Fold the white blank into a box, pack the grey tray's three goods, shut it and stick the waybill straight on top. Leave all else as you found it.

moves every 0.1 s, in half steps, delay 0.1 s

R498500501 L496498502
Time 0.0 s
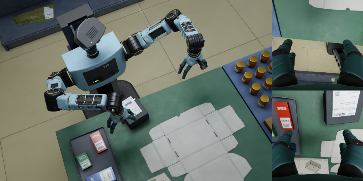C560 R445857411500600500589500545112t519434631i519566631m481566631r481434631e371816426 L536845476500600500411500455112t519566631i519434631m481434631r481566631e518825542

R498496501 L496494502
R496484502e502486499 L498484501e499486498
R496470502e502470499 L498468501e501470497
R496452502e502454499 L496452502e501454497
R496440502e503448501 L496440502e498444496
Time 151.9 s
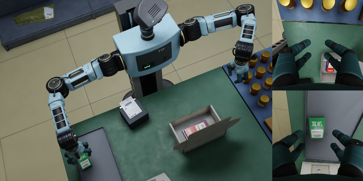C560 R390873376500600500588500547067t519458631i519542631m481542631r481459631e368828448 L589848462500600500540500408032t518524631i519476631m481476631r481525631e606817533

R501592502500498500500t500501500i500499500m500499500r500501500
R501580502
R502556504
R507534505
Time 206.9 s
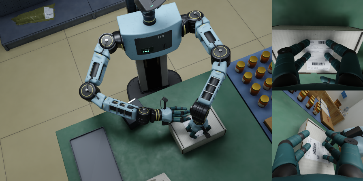C560 R524866423596527513528430434035t518474631i519526631m481525631r481474631e404847451 L537875402501600497408500460035t519526631i519475631m481475631r481525631e568820473

R474492515 L501512502
R443482534 L501508502
R428456544 Lr500502501
R432430542 Lt499500500r500501501
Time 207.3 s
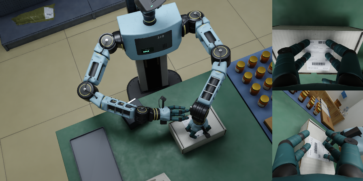C560 R522866424596527512528430434035t518474631i519526631m481525631r481474631e399846452 L537875402501600497408500460035t519526631i519475631m481475631r481527631e568820473

R442408537 L496508511
R450400534 L492508524r500500501
R463422525 L486510536
L483510542t501500500m500498500
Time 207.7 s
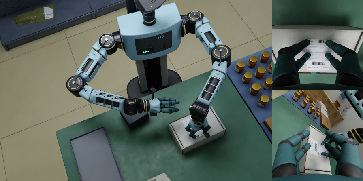C560 R509852431596527512528430434035t518474631i519526631m481525631r481474631e388838457 L537875403502600497408500460034t518525631i519475631m481474631r481527631e569819474

R495482507 L483510542i500499500r500499500
L483510542
L483510542m500499500
L483508542
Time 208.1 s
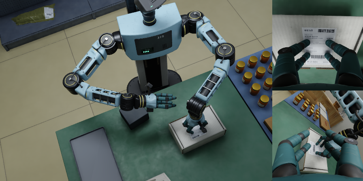C560 R507846432595527512528430434035t518474631i519526631m481525631r481474631e385835459 L534876409501600497408500460034t519525631i519475631m481473631r481526631e574819476

L483508542m500500501
L483508542
L486508531i500499500m500501500
L492508520
